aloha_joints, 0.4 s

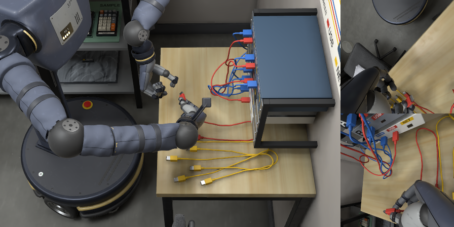R joints 93 30 -115 76 -25 58 -152, 507 -19 103, -75 60 -27, 58 42 -70, 0, tips 15 40 124, 16 57 126, 6 45 63, -10 42 56, -22 42 51. L joints 113 14 -114 120 73 -59 -52, 464 -14 122, 85 3 -52, 48 37 80, 15, tips 17 -25 106, 17 -68 107, 6 -43 74, -10 -40 66, -21 -39 60. Torso joints 644. Camera 886 -827 1394, -26 49 -84, 90 43 -3
[1.968, 0.243, -1.983, 2.089, 1.266, -1.031, -0.899, 0.16, 0.017, -0.025, 0.106, 0.017, -0.068, 0.107, 0.006, -0.043, 0.074, -0.010, -0.040, 0.066, -0.021, -0.039, 0.060, 1.620, 0.523, -2.000, 1.319, -0.440, 1.012, -2.649, 0.00, 0.015, 0.040, 0.124, 0.016, 0.057, 0.126, 0.006, 0.045, 0.063, -0.010, 0.042, 0.056, -0.022, 0.042, 0.051, 0.644]

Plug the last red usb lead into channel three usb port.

[1.967, 0.244, -1.984, 2.089, 1.266, -1.030, -0.900, 0.16, 0.017, -0.025, 0.106, 0.018, -0.068, 0.108, 0.006, -0.043, 0.074, -0.010, -0.040, 0.066, -0.021, -0.039, 0.060, 1.574, 0.616, -1.942, 1.378, -0.357, 0.895, -2.584, 0.00, 0.020, 0.073, 0.107, 0.024, 0.023, 0.107, 0.006, 0.045, 0.062, -0.010, 0.042, 0.057, -0.021, 0.041, 0.052, 0.644]
